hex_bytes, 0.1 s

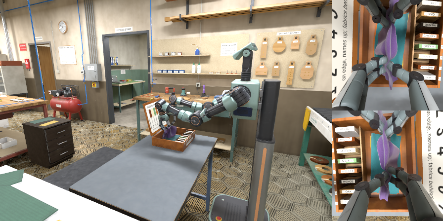R 38 519 1557, -10 95 -30, -90 4 43, 0, tips 0 -5 146, 12 8 148, -12 7 148. L -6 519 1462, 16 95 26, 90 -4 -43, 0, tips 0 5 143, 12 -7 145, -12 -6 145. Base. Camera 1458, 0 24 97, 100 0 0

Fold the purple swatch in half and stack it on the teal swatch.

8178307CC7CE7EA7F1FFF8008008008008008008008008008027DB7C88437F4816FFF800800800800800800800800800800800800
